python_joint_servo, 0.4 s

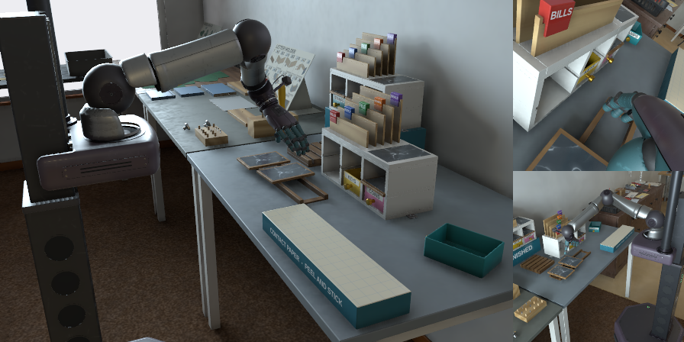R joints 2 76 60 79 82 -92 -25, 598 184 111, 20 3 -98, 24 -97 1, 96, tips 15 -21 118, 21 115 119, 4 116 120, -13 116 116, -28 113 96. Torso joints 716. Base. Camera -43 -1217 630, 33 87 -36, 93 -36 -3
arm.servo_j([0.034, 1.328, 1.042, 1.386, 1.438, -1.600, -0.430])
arm.gripper.move(0.096)
arm.move_thumb(0.015, -0.021, 0.118)
arm.move_index(0.021, 0.115, 0.119)
arm.move_middle(0.004, 0.116, 0.120)
arm.move_ring(-0.013, 0.116, 0.116)
arm.move_little(-0.028, 0.113, 0.096)
torso.move(0.716)
base.move(0.000, 0.000, 0.000)

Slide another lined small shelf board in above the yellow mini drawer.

arm.servo_j([-0.081, 1.434, 1.000, 1.219, 1.478, -1.674, -0.331])
arm.move_thumb(0.015, -0.022, 0.117)
arm.move_middle(0.004, 0.116, 0.119)
